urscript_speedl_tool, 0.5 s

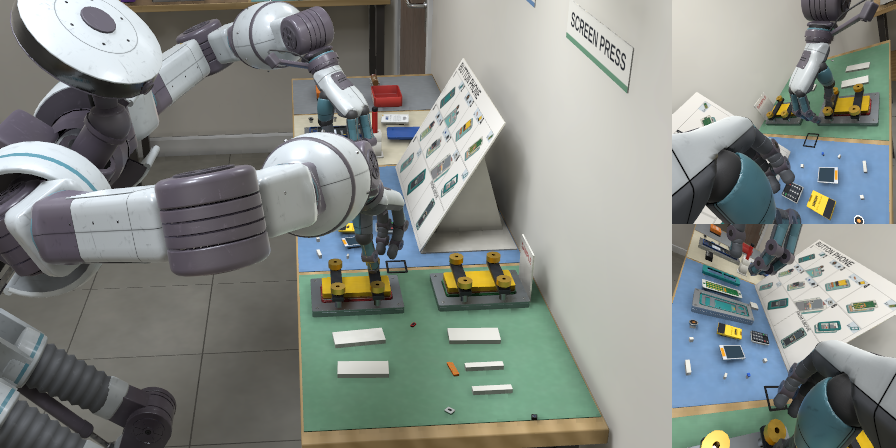R 62 776 1417, 3 100 4, 56 -5 83, 35, tips 14 28 154, 34 83 155, 9 83 154. L 1 676 1657, -1 100 0, -73 -1 68, 30, tips 22 -33 153, 34 -83 155, 9 -83 154. Camera 838, -1 45 89, 100 2 0

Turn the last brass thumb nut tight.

speedl(in_tool([0.026, 0.036, 0.003, 0.00, 0.00, 0.00]), a=5) # right
rq_move(188) # right
set_thumb([0.010, 0.011, -0.002]) # right
set_index([0.000, 0.000, 0.000]) # right
set_middle([0.000, 0.000, 0.000]) # right
speedl(in_tool([-0.001, 0.002, 0.000, 0.00, 0.00, 0.00]), a=5) # left
rq_move(190) # left
set_thumb([0.000, 0.000, 0.000]) # left
set_index([0.000, 0.000, 0.000]) # left
set_middle([0.000, 0.000, 0.000]) # left
